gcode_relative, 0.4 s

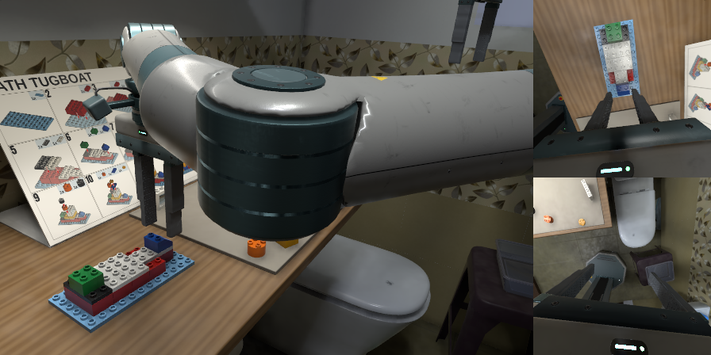R 407 -167 322, 0 0 -100, 0 -100 0, 128. L 539 561 75, 0 0 -100, 97 23 0, 46. Camera 32 829 385, 66 -65 -38, -68 -73 5

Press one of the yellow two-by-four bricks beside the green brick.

T2 G91 G1 X-31.3 Y-80.1 Z-7.8 A0.2 B-0.3 C-6.8 S61.4
